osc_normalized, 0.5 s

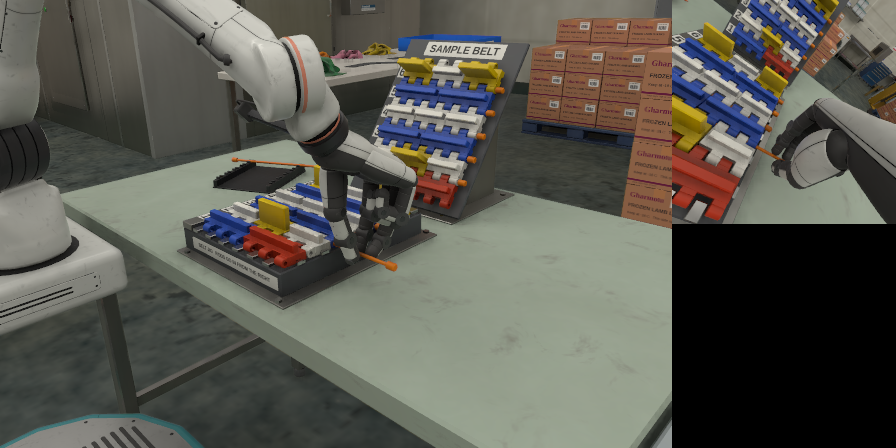R 383 -471 59, 0 1 -100, 100 -5 -1, 6, tips 21 52 177, 34 78 179, 9 80 177, -15 61 79, -31 59 73. Base. Camera -164 -1003 402, 64 68 -37, 72 -69 -3

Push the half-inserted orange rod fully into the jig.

[-0.058, -0.561, -0.002, -0.018, 0.004, 0.056, 0.69, 0.000, -0.032, 0.005, 0.000, 0.048, 0.006, 0.000, 0.036, 0.007, -0.002, -0.017, 0.068, 0.003, -0.021, 0.053, 0.000, 0.000, 0.000]
